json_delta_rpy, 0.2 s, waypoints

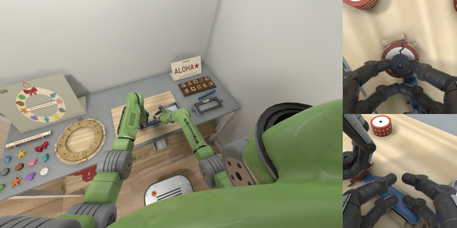R 545 -78 62, 55 47 -69, 65 -76 0, 6, tips 18 -11 147, 18 11 146, -18 11 147, -18 -11 147. L 525 18 61, 0 0 -100, 95 -32 0, 22, tips 18 19 146, 18 -19 146, -18 -5 140, -18 5 140. Base. Camera 97 -23 820, 50 -17 -85, -33 -94 0

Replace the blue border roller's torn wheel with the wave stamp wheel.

{"right": {"position": {"x": -1.4, "y": 0.2, "z": -5.0}, "rotation": {"roll": -0.2, "pitch": 0.2, "yaw": 0.1}, "thumb": {"thumb_x": 0.0, "thumb_y": 0.1, "thumb_z": 0.0}, "index": {"index_x": 0.0, "index_y": 0.3, "index_z": 0.1}, "middle": {"middle_x": 0.0, "middle_y": 1.6, "middle_z": 0.6}, "ring": {"ring_x": 0.0, "ring_y": -0.9, "ring_z": 0.9}}, "left": {"position": {"x": 9.6, "y": -0.1, "z": 0.3}, "rotation": {"roll": 0.5, "pitch": -0.2, "yaw": 30.5}, "grip": 0.05, "thumb": {"thumb_x": 0.5, "thumb_y": -34.0, "thumb_z": -18.1}, "index": {"index_x": -2.0, "index_y": 46.1, "index_z": -30.0}, "middle": {"middle_x": 0.0, "middle_y": 28.8, "middle_z": -20.7}, "ring": {"ring_x": 0.0, "ring_y": -28.8, "ring_z": -20.7}}}
